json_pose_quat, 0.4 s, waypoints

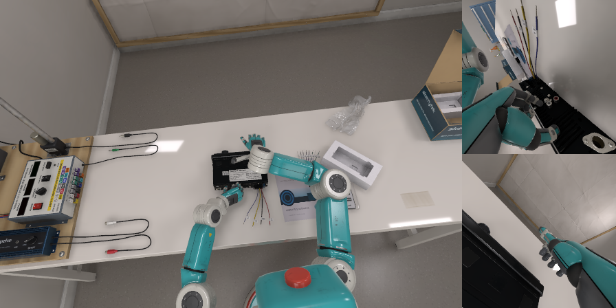R 438 -326 81, 18 -7 -98, 61 -78 17, 0, tips 43 63 53, 15 53 69, 3 55 74, -9 52 69, -21 46 60. L 413 -199 41, 61 -57 -55, 73 67 11, 20, tips 10 -10 82, 10 -52 83, 4 -29 49, -7 -26 44, -14 -26 40. Camera 181 4 808, 36 -33 -87, -77 -64 -7
{"right": {"position": [0.438, -0.326, 0.081], "rotation": [0.063, 0.940, 0.327, 0.076], "gripper": 0.000, "thumb": [0.043, 0.063, 0.053], "index": [0.015, 0.053, 0.069], "middle": [0.003, 0.055, 0.074], "ring": [-0.009, 0.052, 0.069], "little": [-0.021, 0.046, 0.060]}, "left": {"position": [0.413, -0.199, 0.041], "rotation": [0.450, 0.377, 0.796, -0.147], "gripper": 0.020, "thumb": [0.010, -0.010, 0.082], "index": [0.010, -0.052, 0.083], "middle": [0.004, -0.029, 0.049], "ring": [-0.007, -0.026, 0.044], "little": [-0.014, -0.026, 0.040]}}

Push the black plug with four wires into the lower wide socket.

{"right": {"thumb": [0.042, 0.063, 0.053], "index": [0.015, 0.052, 0.070], "middle": [0.003, 0.056, 0.074], "little": [-0.021, 0.045, 0.060]}, "left": {"position": [0.422, -0.201, 0.041], "rotation": [0.445, 0.394, 0.789, -0.156], "gripper": 0.021, "index": [0.010, -0.053, 0.083], "middle": [0.004, -0.029, 0.050], "little": [-0.014, -0.026, 0.039]}}
